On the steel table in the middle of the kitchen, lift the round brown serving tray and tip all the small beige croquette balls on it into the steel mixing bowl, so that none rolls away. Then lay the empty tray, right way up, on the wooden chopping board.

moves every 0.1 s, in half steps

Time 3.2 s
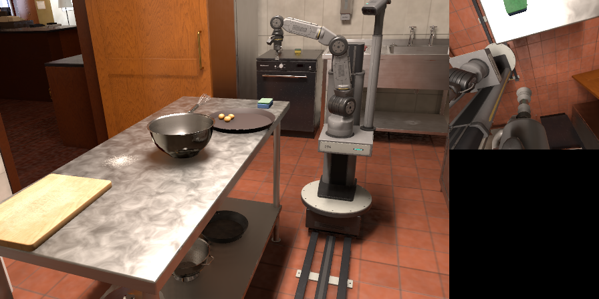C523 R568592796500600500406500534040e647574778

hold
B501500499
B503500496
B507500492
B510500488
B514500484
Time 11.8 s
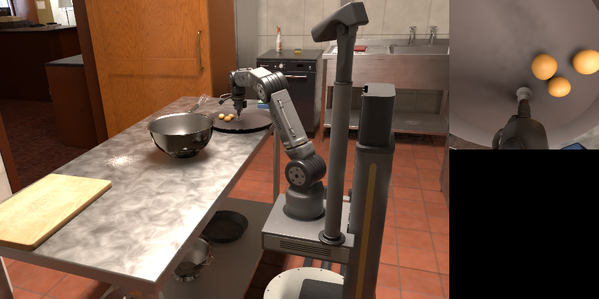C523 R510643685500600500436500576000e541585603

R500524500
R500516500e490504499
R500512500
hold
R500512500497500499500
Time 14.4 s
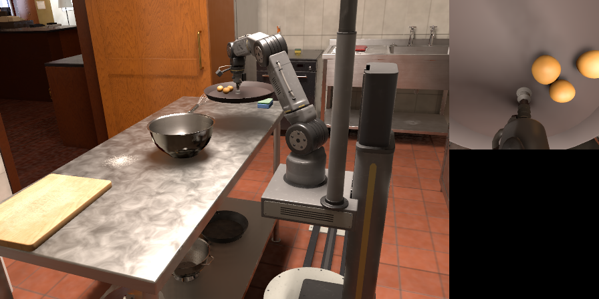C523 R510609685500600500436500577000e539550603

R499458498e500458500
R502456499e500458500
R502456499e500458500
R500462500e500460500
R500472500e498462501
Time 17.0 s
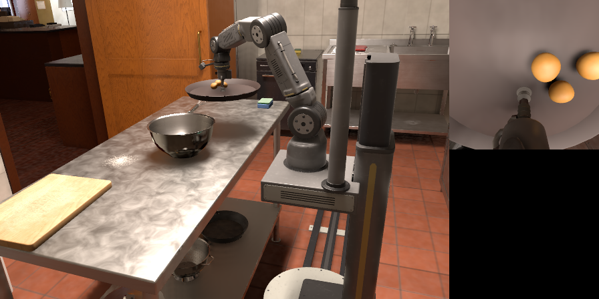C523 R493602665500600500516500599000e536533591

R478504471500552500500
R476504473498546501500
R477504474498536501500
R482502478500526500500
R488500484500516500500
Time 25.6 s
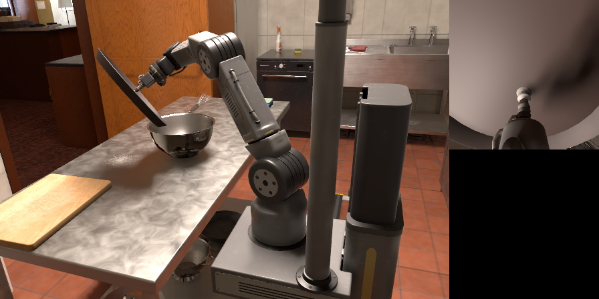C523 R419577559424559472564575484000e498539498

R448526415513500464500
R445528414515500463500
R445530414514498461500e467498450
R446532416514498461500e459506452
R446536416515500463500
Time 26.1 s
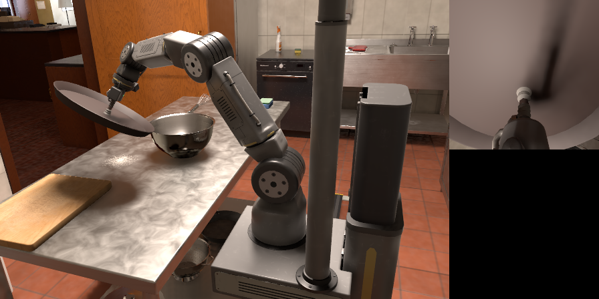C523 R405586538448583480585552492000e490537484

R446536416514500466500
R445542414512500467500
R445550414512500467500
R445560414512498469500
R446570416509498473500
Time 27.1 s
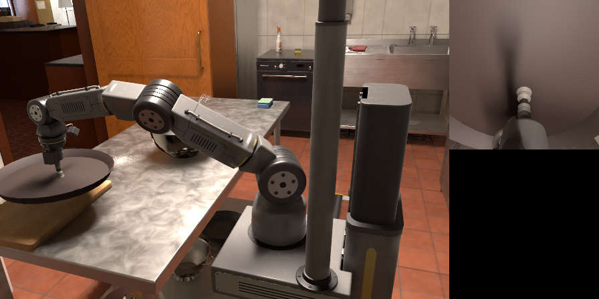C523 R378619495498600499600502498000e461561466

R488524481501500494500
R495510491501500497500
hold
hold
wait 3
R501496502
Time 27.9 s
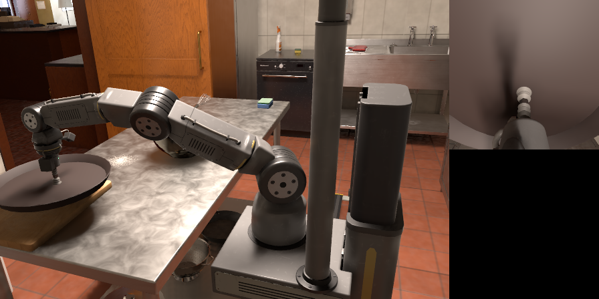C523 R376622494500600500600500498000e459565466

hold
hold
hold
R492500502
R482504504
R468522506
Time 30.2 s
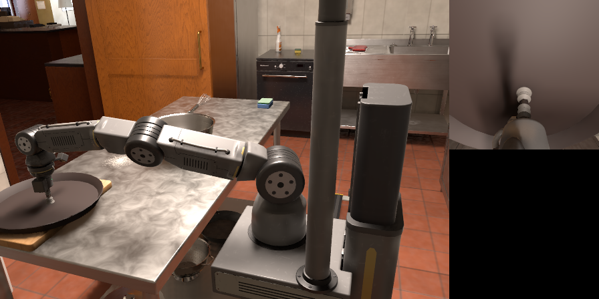C523 R367638496500600500600500498040e451585473

R502450499
R509434499
R518422498
R531420493
R540426492
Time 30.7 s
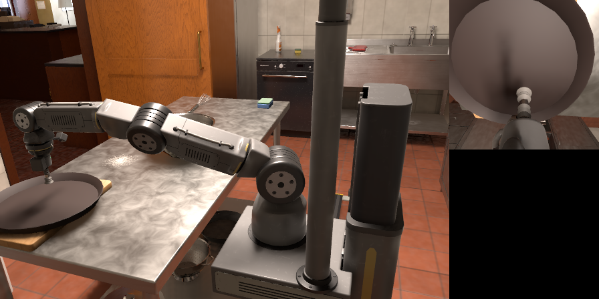C523 R370622495500600500600500498040e455574472

R546428491e539424464
R547434492
R538450493
R526466496
R511484498
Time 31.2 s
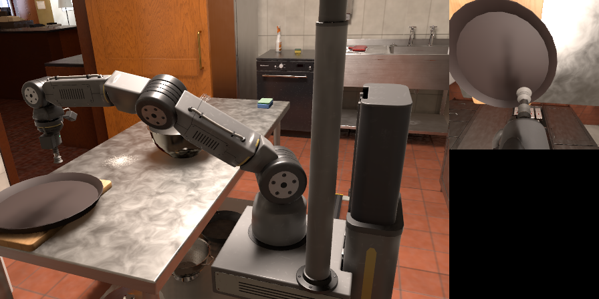C523 R381605493500600500600500498040e464558465

hold
R500500500
hold
hold
hold
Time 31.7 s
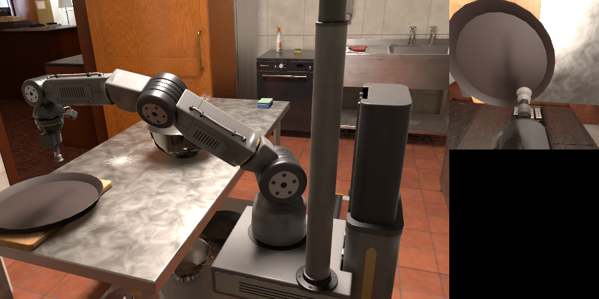C523 R382604493500600500600500498040e464557465

hold
hold
hold
hold
hold
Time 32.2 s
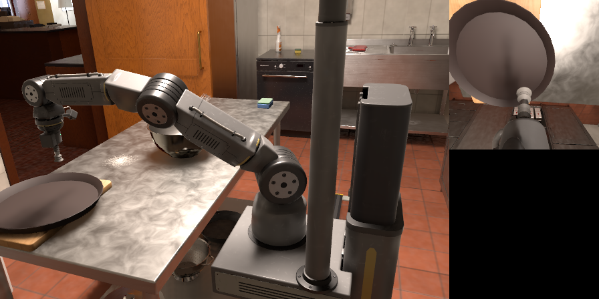C523 R382604493500600500600500498040e464557465

done
